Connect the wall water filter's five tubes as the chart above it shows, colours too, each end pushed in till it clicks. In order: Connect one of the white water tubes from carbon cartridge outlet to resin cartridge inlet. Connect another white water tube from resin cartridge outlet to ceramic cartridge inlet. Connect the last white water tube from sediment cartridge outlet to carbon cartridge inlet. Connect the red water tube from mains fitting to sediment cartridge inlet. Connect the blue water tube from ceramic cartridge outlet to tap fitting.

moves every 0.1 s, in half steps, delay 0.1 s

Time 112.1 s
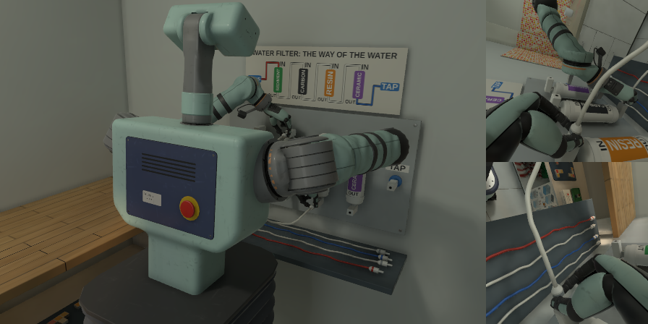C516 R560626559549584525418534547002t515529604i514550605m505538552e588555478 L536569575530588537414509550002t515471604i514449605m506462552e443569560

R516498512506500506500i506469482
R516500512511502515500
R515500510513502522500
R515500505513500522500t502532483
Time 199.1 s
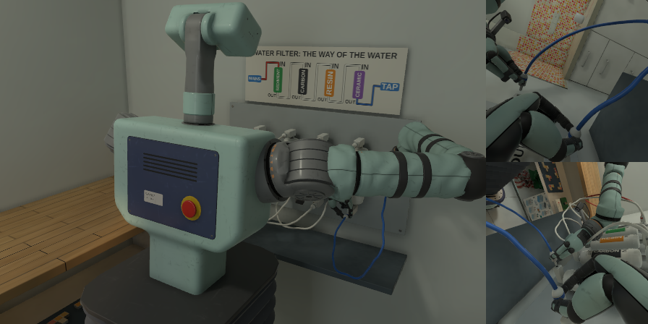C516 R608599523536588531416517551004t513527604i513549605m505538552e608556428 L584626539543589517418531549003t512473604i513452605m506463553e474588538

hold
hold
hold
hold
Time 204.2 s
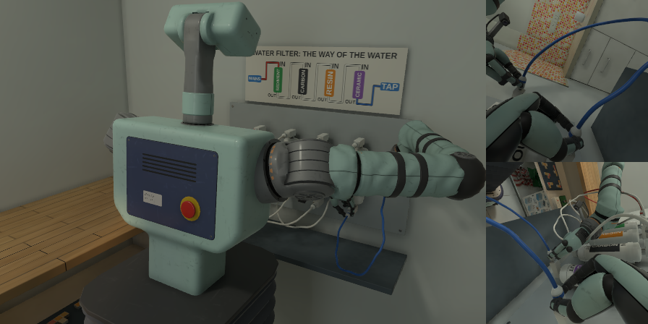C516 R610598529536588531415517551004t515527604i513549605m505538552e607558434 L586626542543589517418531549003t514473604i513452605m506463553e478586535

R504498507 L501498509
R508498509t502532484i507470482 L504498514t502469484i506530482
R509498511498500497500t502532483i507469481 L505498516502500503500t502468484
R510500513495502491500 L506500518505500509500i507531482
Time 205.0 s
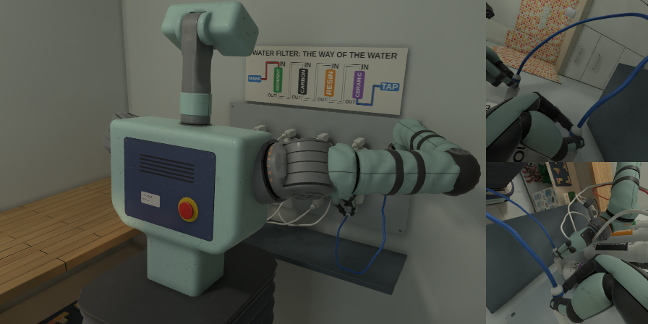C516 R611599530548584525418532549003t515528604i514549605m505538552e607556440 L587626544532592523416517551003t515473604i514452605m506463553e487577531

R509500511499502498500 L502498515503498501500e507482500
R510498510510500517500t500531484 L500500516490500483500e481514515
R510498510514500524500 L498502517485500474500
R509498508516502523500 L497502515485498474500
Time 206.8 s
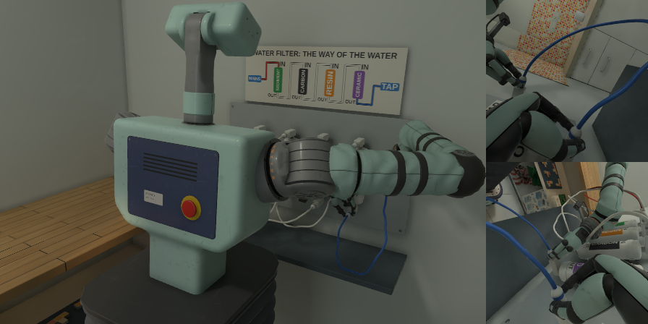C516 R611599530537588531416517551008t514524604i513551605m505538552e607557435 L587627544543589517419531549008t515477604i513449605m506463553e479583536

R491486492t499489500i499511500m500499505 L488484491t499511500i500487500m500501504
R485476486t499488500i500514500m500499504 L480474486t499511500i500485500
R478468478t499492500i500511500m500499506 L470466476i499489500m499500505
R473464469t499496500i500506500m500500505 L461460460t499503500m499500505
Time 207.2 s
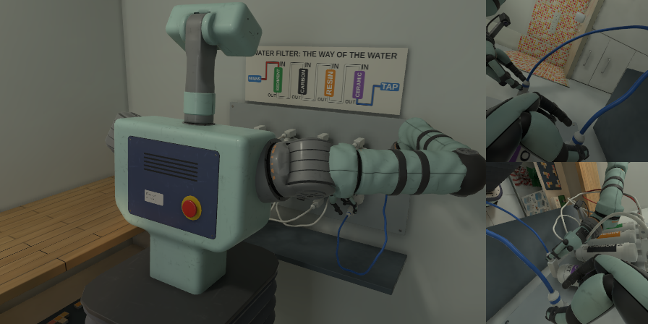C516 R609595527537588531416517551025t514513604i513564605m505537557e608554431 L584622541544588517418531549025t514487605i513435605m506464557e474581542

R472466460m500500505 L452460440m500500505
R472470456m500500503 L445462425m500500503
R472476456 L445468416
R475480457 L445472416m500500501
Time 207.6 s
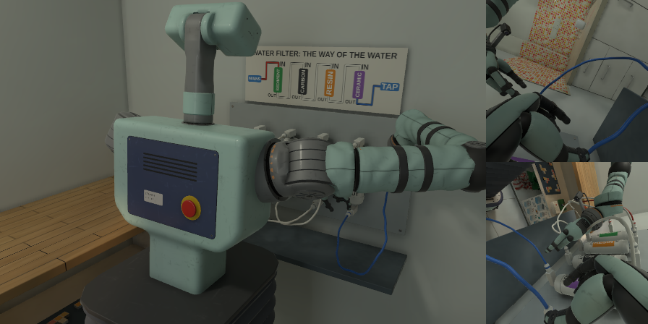C516 R603589518537587532416517551027t513512604i513566605m505537562e607549422 L573615526544588517419531549027t513488605i512434605m505464562e465580549

R479486459 L443476417
R479488459 L440476421
R480488461 L432476431
R482488462 L420474442
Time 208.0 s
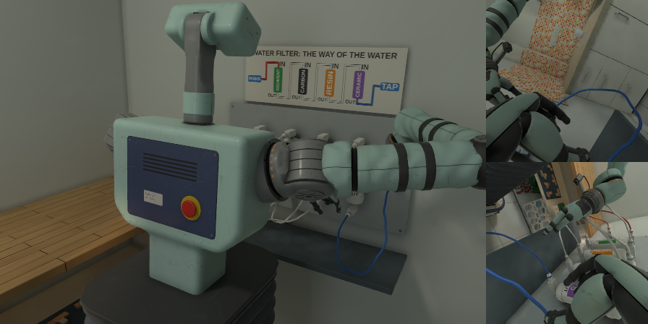C516 R599587510537587532416517551027t513512604i513566605m505537562e606545415 L562611511544588517419531549027t513488605i512434605m505464562e460584549

R484486465 L410472457
R486486469 L405472472
R491486473 L404472486
R493486476 L407472499
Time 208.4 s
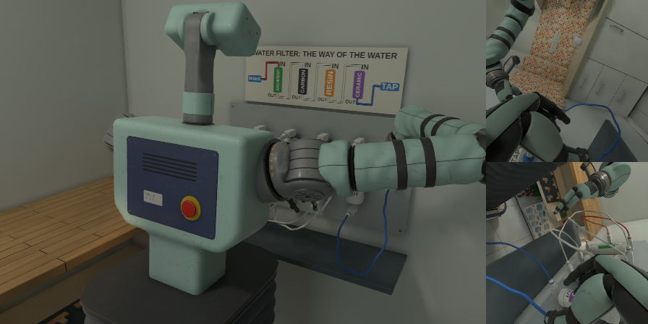C516 R597584502537587532416517551027t513512604i513566605m505537562e604539406 L540604503544588517419531549027t513488605i512434605m505464563e446587552

R496488481 L416476507
R497488488 L430480511
R497490490 L448484509
R499494494 L465488507
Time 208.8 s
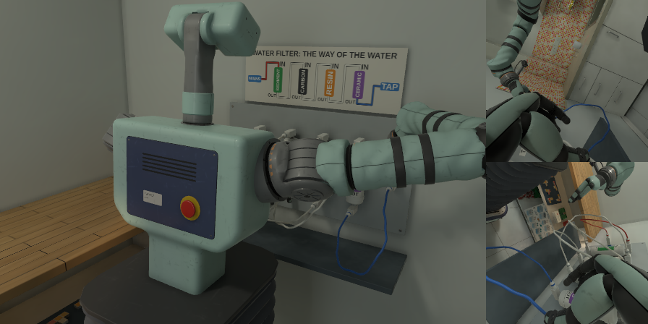C516 R596582499537588531416517551027t513512604i513566605m505537562e602537403 L525600505544588517419531549027t513488605i512434605m505464563e432584556

R500496496 L481492504
hold
L497498499
hold
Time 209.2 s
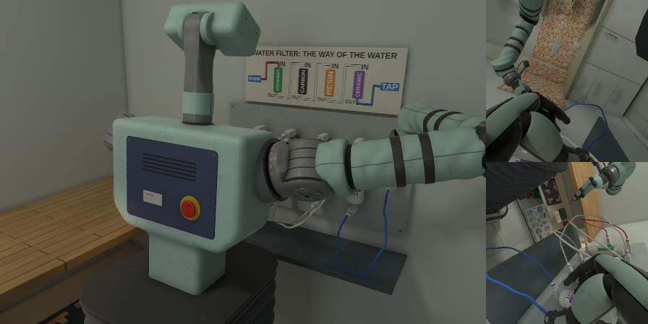C516 R597582499537588531416517551027t513512604i513566605m505537562e602536403 L523599505543588517419531549027t513488605i512434605m505464563e430583557

hold
hold
hold
hold
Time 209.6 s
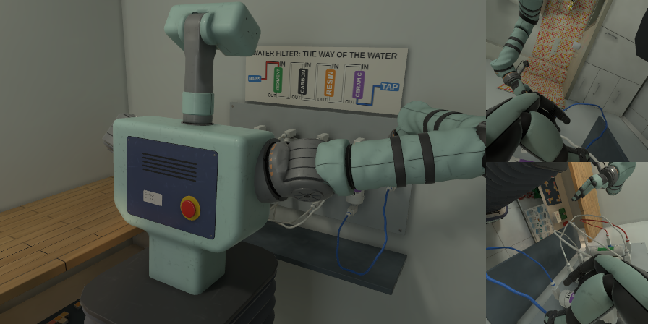C516 R597582499537588531416517551027t513512604i513566605m505537562e602536403 L522600505543589517419531549027t513488605i512434605m505464563e430583556

hold
hold
hold
hold
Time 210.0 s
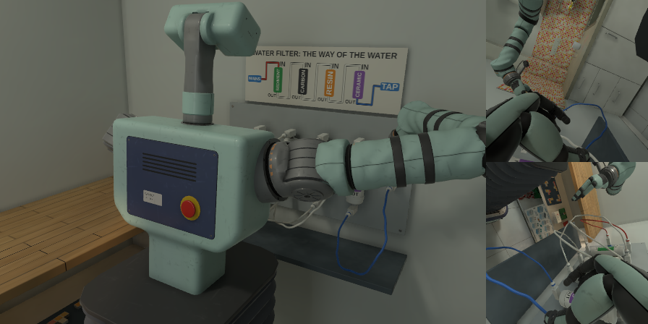C516 R597582499537588531416517551027t513512604i513566605m505537562e602536403 L523600505543589517419531549027t513488605i512434605m505464563e430583556

done
